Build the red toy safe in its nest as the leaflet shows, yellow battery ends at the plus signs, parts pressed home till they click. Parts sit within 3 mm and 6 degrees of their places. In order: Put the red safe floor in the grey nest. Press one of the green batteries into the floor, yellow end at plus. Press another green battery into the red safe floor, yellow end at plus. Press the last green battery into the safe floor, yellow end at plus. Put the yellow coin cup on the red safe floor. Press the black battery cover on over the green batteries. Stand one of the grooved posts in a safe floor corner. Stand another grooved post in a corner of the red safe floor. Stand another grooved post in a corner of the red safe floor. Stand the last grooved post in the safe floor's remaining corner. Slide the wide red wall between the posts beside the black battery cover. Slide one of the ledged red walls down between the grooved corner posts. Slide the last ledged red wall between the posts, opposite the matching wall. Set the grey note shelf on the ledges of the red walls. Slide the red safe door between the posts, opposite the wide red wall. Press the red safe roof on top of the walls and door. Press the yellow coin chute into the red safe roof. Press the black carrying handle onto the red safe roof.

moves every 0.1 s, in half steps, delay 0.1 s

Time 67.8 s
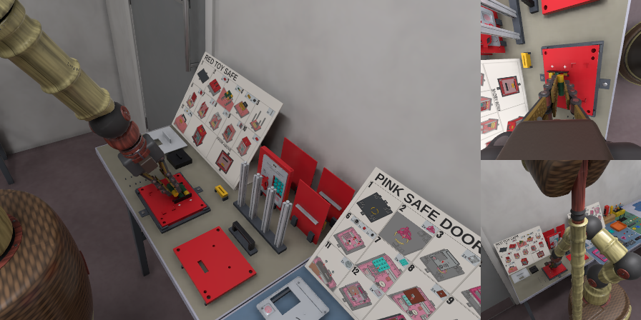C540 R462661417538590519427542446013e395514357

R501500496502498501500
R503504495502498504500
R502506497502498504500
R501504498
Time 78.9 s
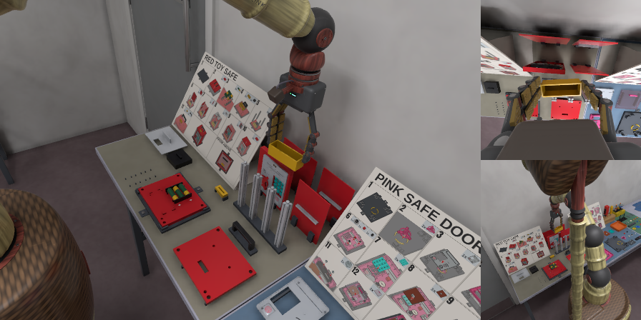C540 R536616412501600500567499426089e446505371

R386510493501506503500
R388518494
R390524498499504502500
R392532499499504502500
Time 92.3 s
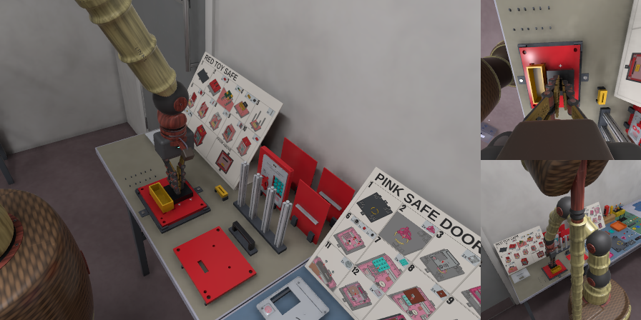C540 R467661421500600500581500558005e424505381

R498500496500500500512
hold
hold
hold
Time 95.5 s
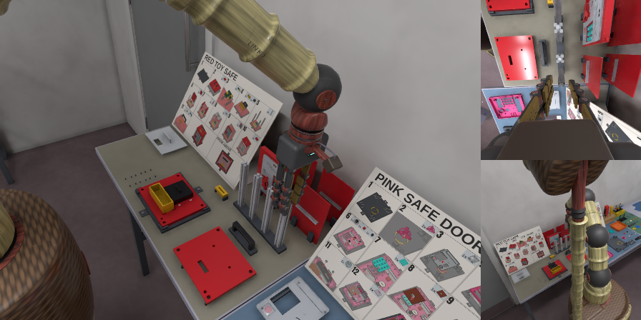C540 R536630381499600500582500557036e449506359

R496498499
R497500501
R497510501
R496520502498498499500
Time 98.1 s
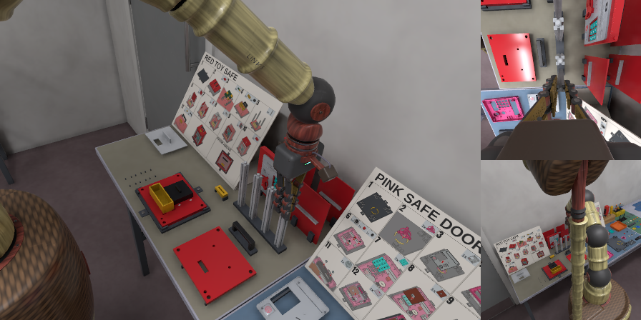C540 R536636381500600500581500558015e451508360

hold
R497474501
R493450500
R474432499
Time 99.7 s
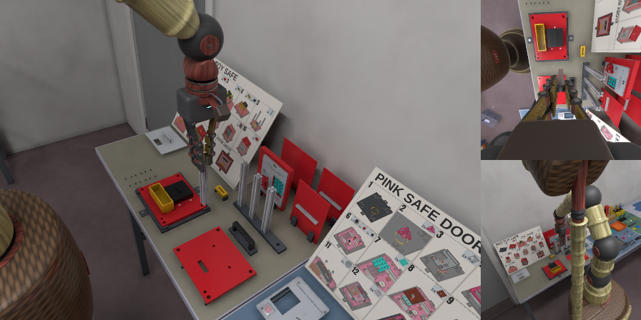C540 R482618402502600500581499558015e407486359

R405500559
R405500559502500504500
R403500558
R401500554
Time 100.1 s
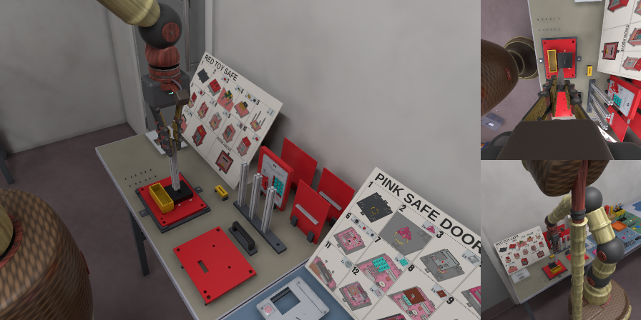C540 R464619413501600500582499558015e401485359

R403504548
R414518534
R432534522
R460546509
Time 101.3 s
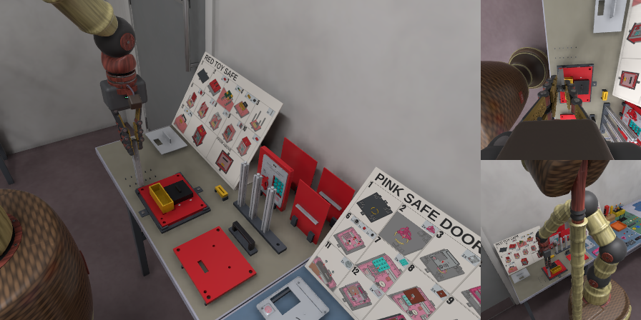C540 R439630425500600500582500557015e397487364

R503498495
hold
hold
hold
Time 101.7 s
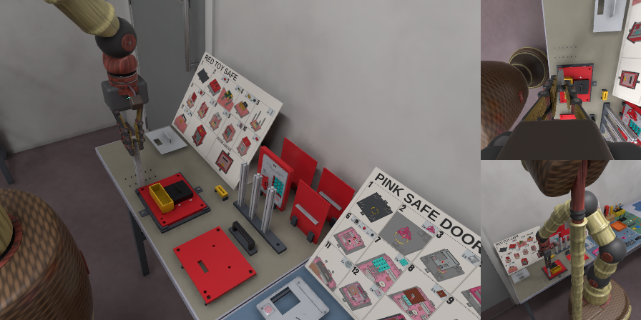C540 R440630425500600500582500557015e397487364

R501504496
R502510494500498500500
R502510494
R501506496
R499506497
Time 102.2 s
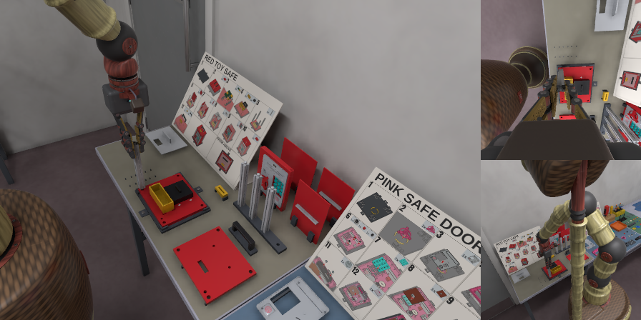C540 R440632424500600500581500558015e398488365

R498506496
R499508497
R499510497
R499514497
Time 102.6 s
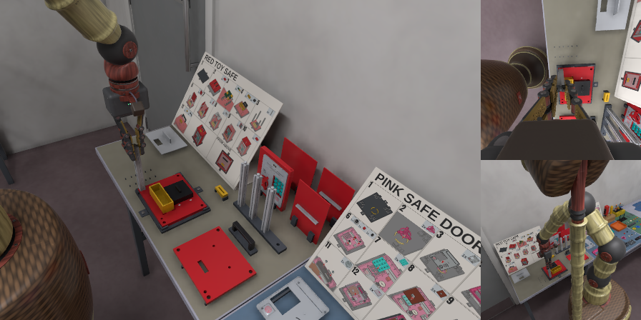C540 R440634424500600500581500558015e399488367

R499520497
R499520497
hold
hold
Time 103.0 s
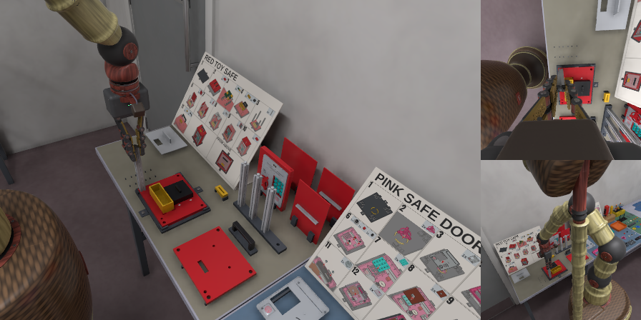C540 R440635424500600500581500558015e400489367

R498510496
R498502496
R499498497
R499494497
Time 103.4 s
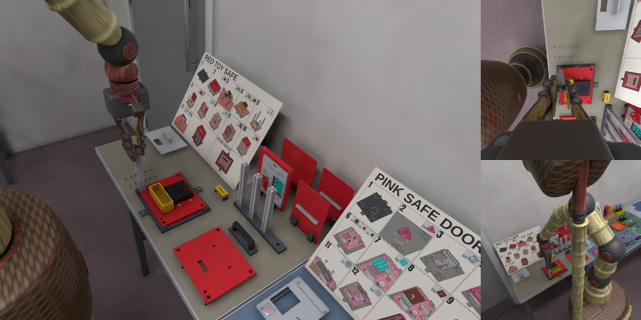C540 R440635424500600500581500558015e399489367

hold
hold
hold
R498494496
R499492494
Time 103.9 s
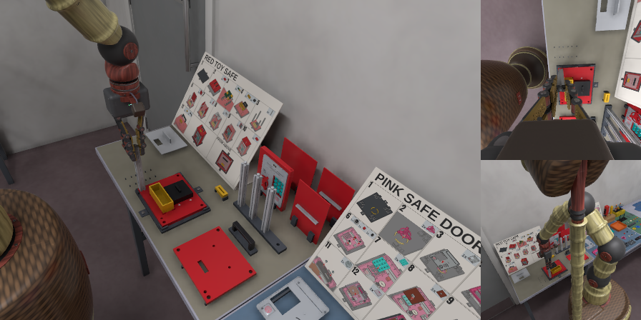C540 R440634424500600500581500558015e399488366

hold
hold
R498496496
hold
hold
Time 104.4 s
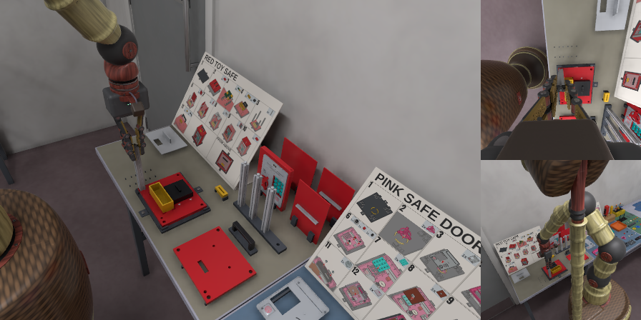C540 R440634424500600500581500558015e398488366

R498500496
R498502496500500500517
hold
hold
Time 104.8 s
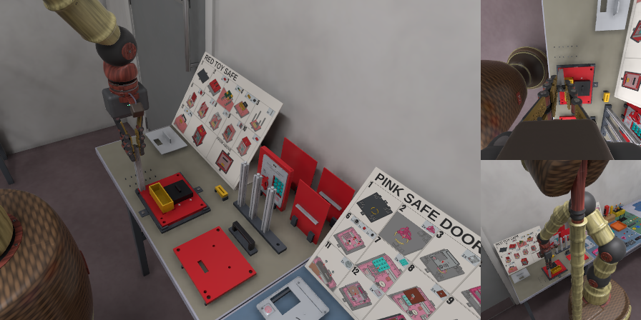C540 R440634424500600501581499558015e398488366

hold
hold
hold
hold
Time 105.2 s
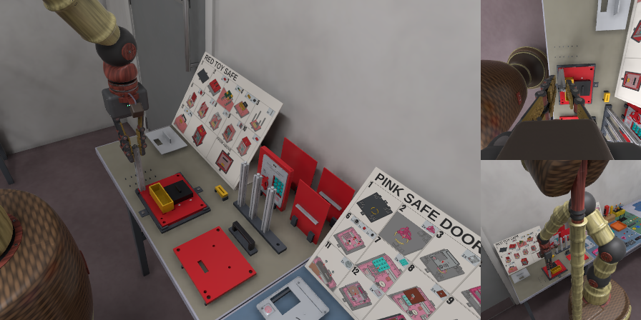C540 R439634424500600500581500558026e398488366

hold
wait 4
R501498498
hold
hold
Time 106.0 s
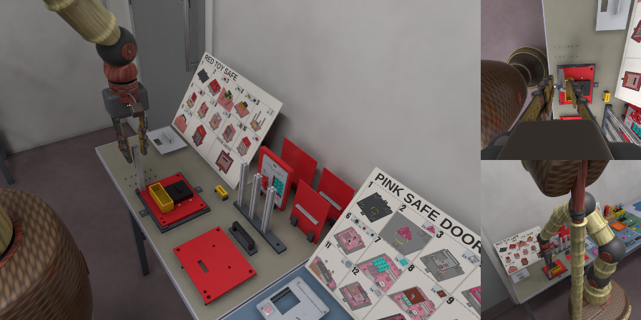C540 R440634424500600500581500558032e399488366

hold
R499474497
R499450497500500500504e481492475
R506438494e481488468
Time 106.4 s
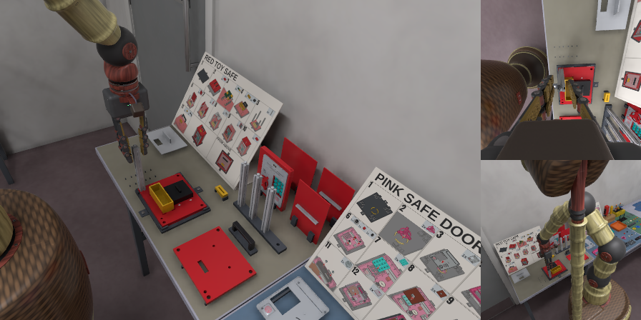C540 R440633424500600500581500558032e398488365

R519442489e490490476
R552452480e508492488
R583466469e524498500
R603478461e536504507
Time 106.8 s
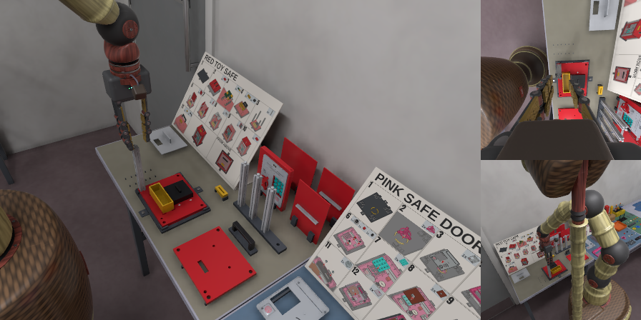C540 R445622422500600500581500558036e395485359

R610486459e545508511
R608492457e552510513
R607494456e556512514
R608500457e560516514
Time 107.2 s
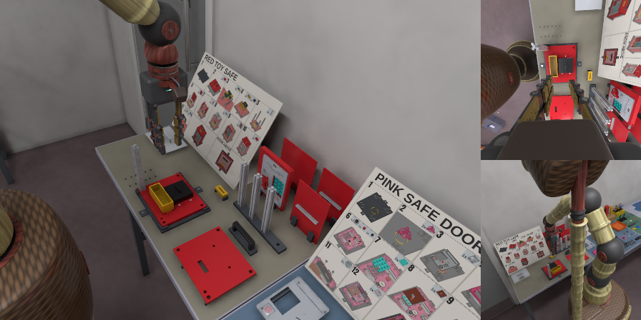C540 R467619415499600501581501558036e403486360

R611504457e568520514
R611504457e569522513
R610502459e571524509
R608502457e572528508
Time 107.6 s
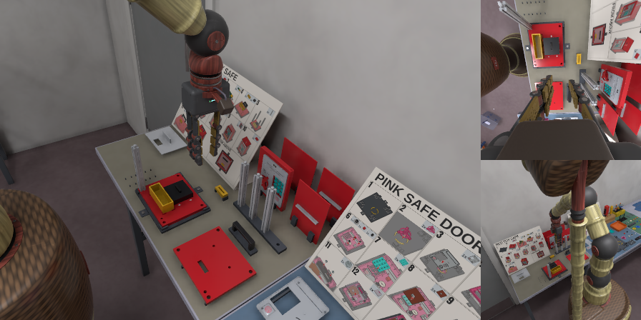C540 R490619406499600500581501558036e416490362

R608504457e574532504
R610506459
R606512461
R591520465
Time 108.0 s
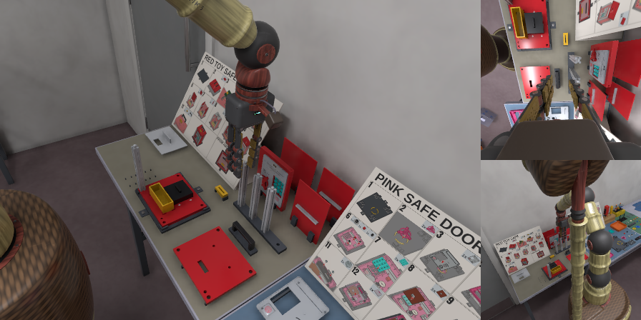C540 R513620398499600500581501558036e431496363

R567530473
R536538486
R511540495
R497528501
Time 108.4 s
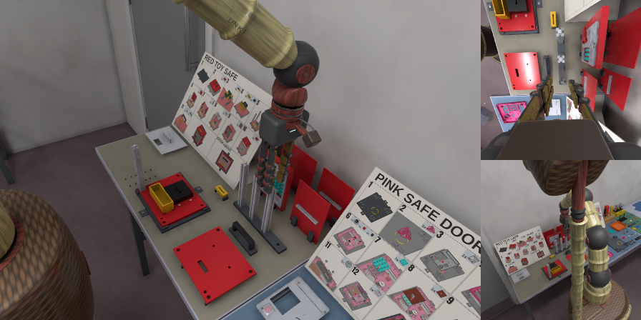C540 R528626392499600500581501558036e443503363

hold
hold
hold
hold
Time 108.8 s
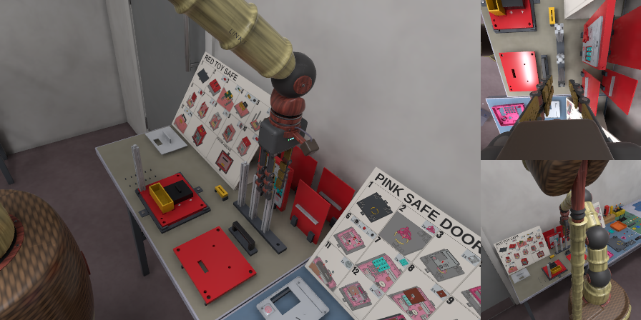C540 R528630392500600500581500558036e444504363

hold
hold
R496498502
hold
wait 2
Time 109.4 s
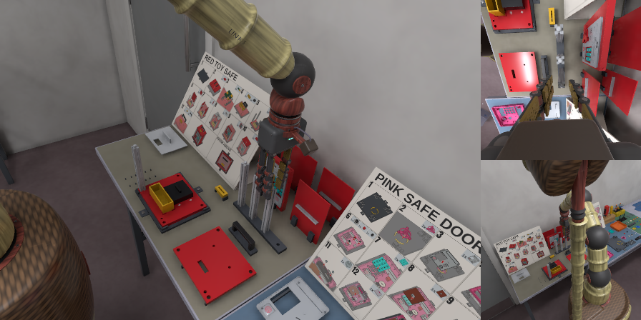C540 R528630393500600500581500558036e444504364

R500508500
R500520500
R498528499
R498522499
R497510501
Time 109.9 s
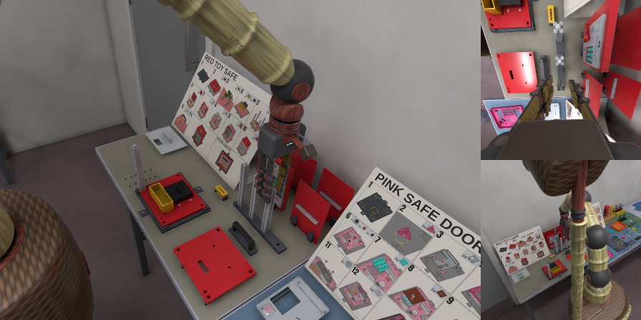C540 R528635393500600500581500558036e447507364

R497500501501500498500
hold
R497496498500500500464
hold
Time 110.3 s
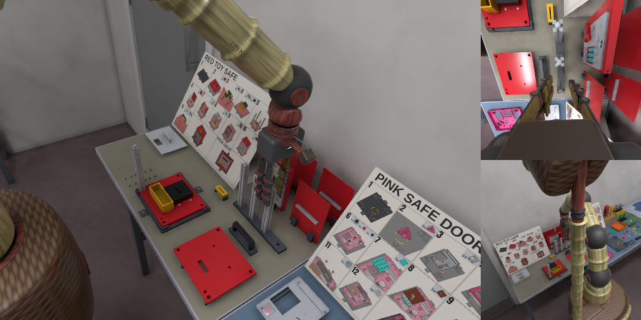C540 R528636393500600500581500558036e446507364

hold
hold
hold
hold
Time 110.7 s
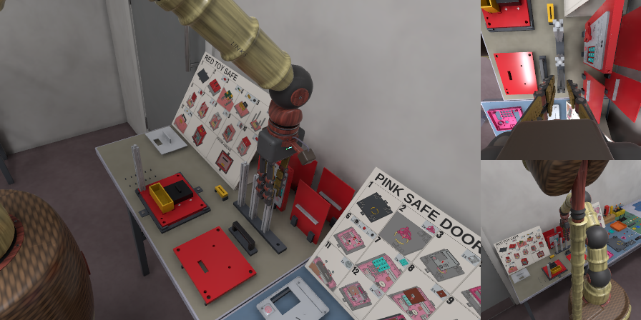C540 R528636393500600500581500558023e447507364

hold
hold
hold
hold
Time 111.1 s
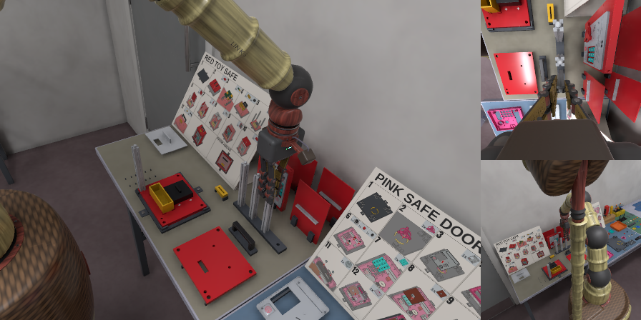C540 R528636393500600500581500558015e447507364

hold
hold
R498474499
R496452499
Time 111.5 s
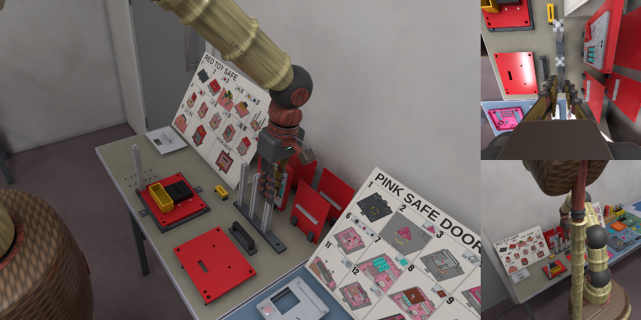C540 R528636393500600500581500558015e447507364

R479436498
R453438497
R426448506
R407462517
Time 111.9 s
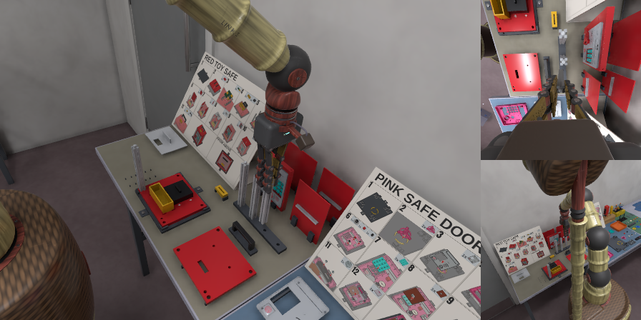C540 R524626393500600500581500558015e439500362

R402478538
R410488558
R419496573
R428498582
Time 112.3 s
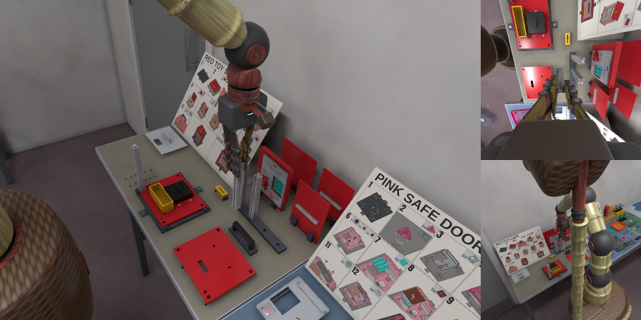C540 R505620400501600500582499558015e425493363

R431500584
R431502584
R426504581
R423502578
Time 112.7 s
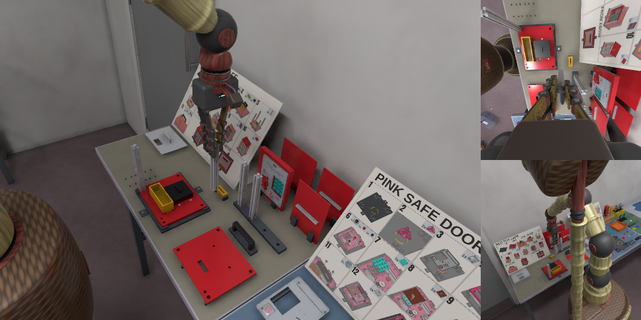C540 R490621417501600499581500558015e419492368

R419504573
R419508570
R421516563
R428522553
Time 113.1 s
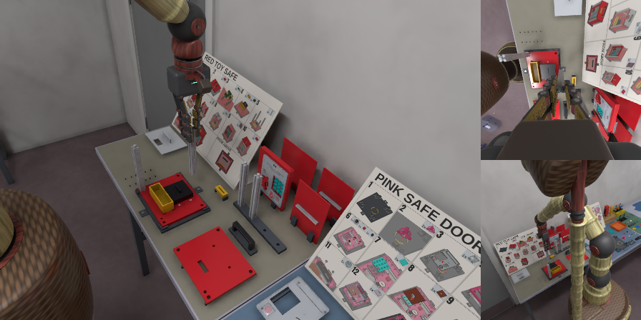C540 R474622433501600499582500558015e413492373

R450532534
R475534515502502501500
R493522503
R498506499
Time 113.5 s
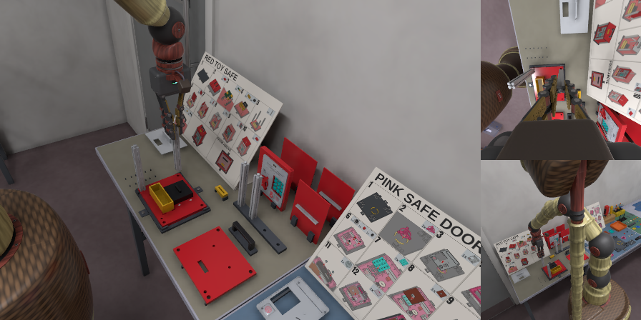C540 R463629441501600500582500558015e411494378

hold
hold
hold
hold
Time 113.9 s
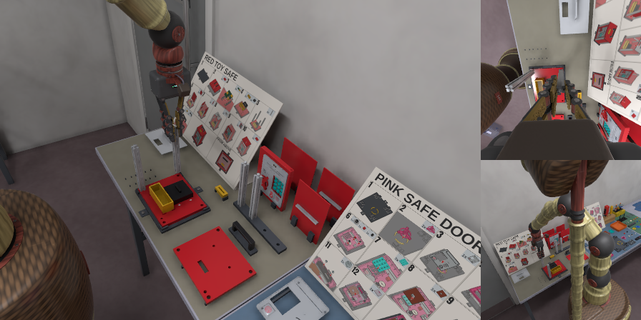C540 R463630442500600500582500557015e411494378

R502496497
hold
R501496496
hold
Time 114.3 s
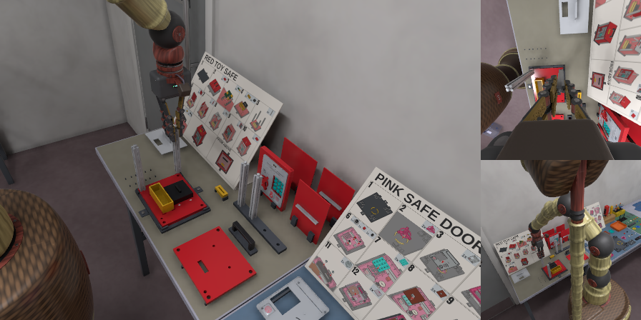C540 R463630442500600500582500557015e412494378

hold
R497506498
R497512498
R497514498500498500500
R499508497
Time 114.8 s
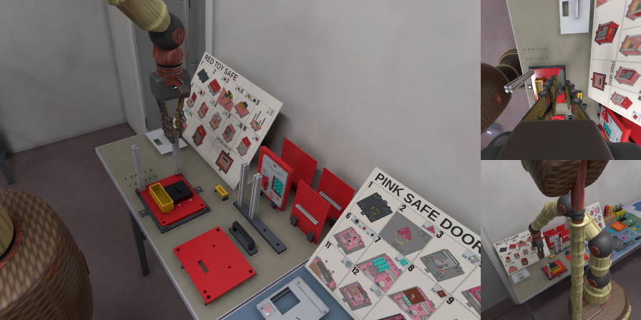C540 R463631441500600500582500557015e412494379

R499506497
R499506497
R499508497
R499510497
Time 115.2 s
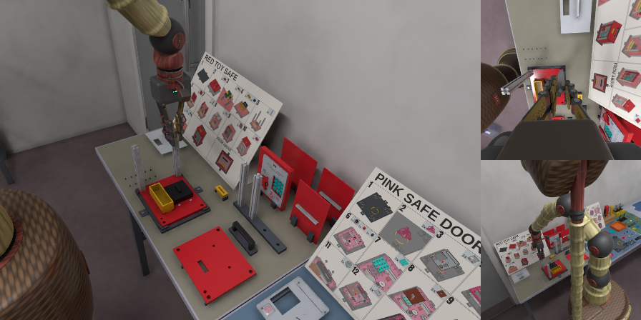C540 R463634442500600500581500558015e413495380

R499514497
R499520497
R498522496
hold
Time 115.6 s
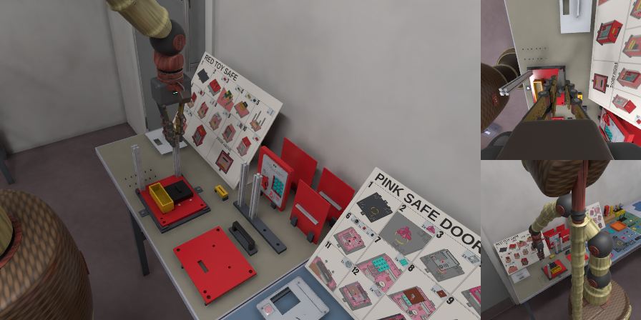C540 R463635442500600500581500558015e414496381

hold
R498510496
R496500495
R496496495
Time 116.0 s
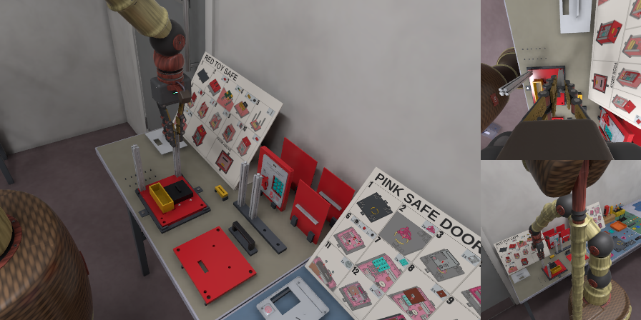C540 R463634442500600500581500558015e414496381

R496492495
hold
hold
hold
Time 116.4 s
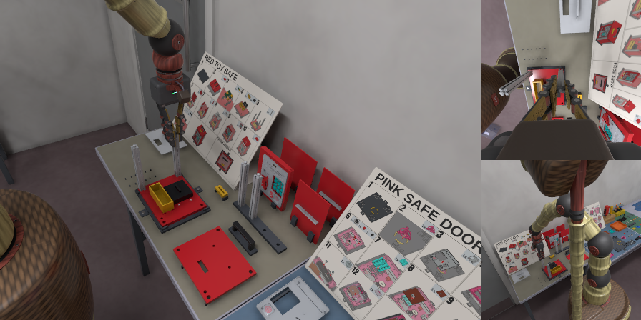C540 R463634442501600500581499558015e413495380

R499494497
hold
R499498497
R499500497500500500517
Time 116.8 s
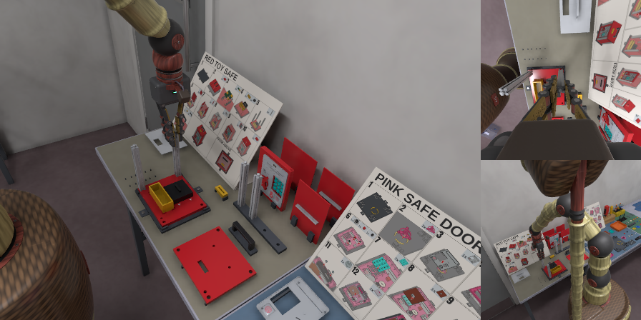C540 R463634442501600500581499558015e413495380

hold
hold
hold
hold
hold
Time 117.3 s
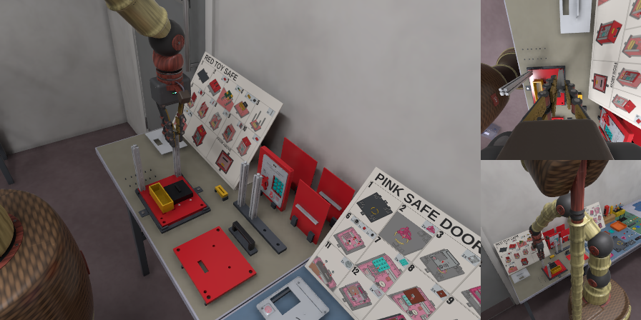C540 R463634442501600500581499558020e413496380

hold
hold
hold
hold
R499474497
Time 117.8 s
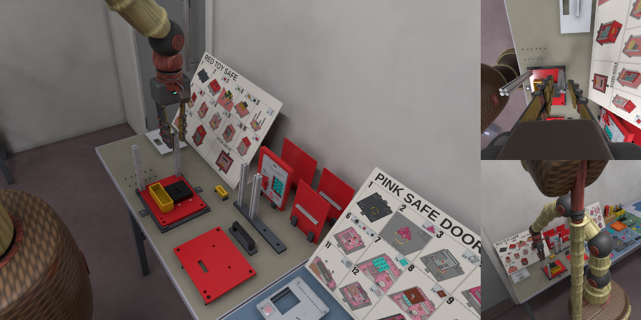C540 R463634442501600500581499558032e413496380

R501450496500500500504
R506436492
R516442484
R545452470
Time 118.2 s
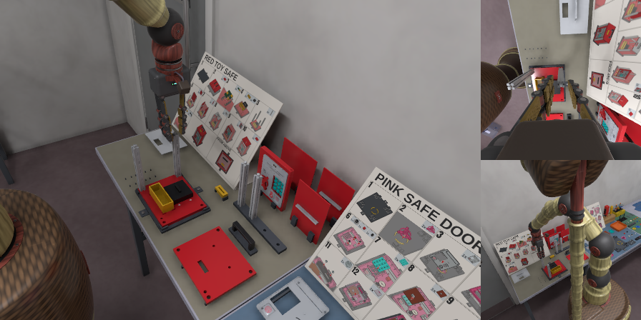C540 R463627441501600500581499558032e410492377

R571466452
R589478440
R597484435
R595494434
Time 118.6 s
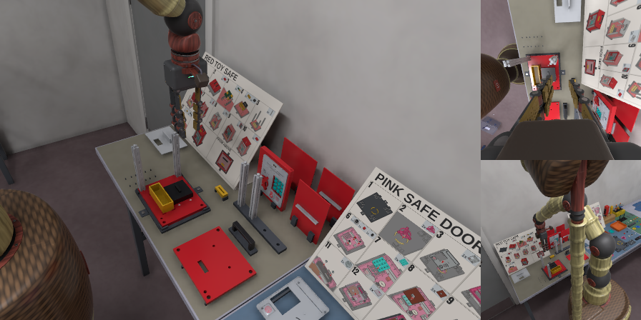C540 R479619431500600501581500558036e416491371

R595502434
R594506433
R595504434
R597502435
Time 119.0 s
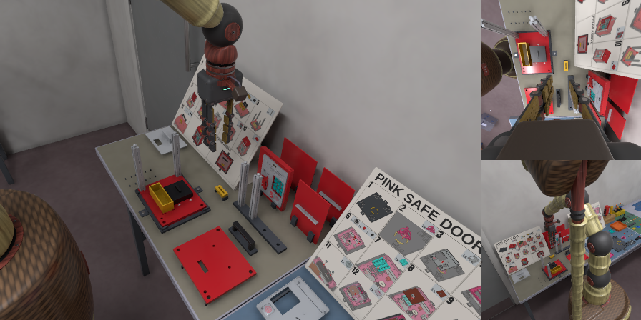C540 R497619419500600501581500558036e423493370

R593506437
R579518444
R561532457
R533544476
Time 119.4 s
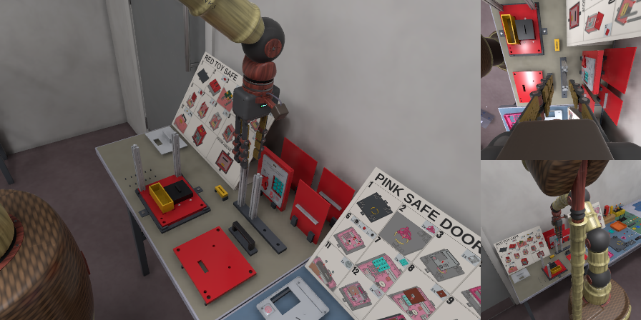C540 R516621407500600501581500558036e435498367

R510546492
R497528501
R496508499
hold
